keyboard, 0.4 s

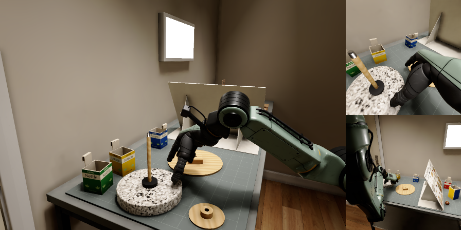R 1 313 577, -48 87 -11, -12 7 99, 81, tips 19 -12 147, 19 124 149, 8 53 89, -14 49 79. Base. Camera 375, 0 26 97, 100 0 0

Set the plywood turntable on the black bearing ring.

> d35 r10 w38 i1 e2 j4 x26 thumb 0 14 0 index 0 -14 0
